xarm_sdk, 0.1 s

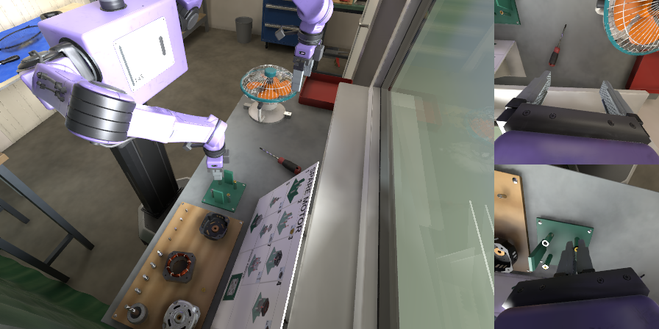R 381 -71 55, 0 0 -100, -49 87 0, 9. L 537 237 311, 0 0 -100, 0 100 0, 94. Base. Camera 721 -513 755, -29 58 -76, 89 46 1
right.set_servo_cartesian([381.2, -71.2, 55.4, 179.8, -0.2, -150.7])
right.set_gripper_position(85)
left.set_servo_cartesian([537.0, 236.6, 311.1, -180.0, 0.1, -180.0])
left.set_gripper_position(850)
base.move(0.0, 0.0, 0.0)

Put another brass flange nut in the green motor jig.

right.set_servo_cartesian([381.4, -71.3, 55.3, 179.7, -0.2, -149.7])
right.set_gripper_position(0)
left.set_servo_cartesian([537.0, 236.5, 311.0, -180.0, 0.1, -180.0])
base.move(0.1, 0.0, 0.0)
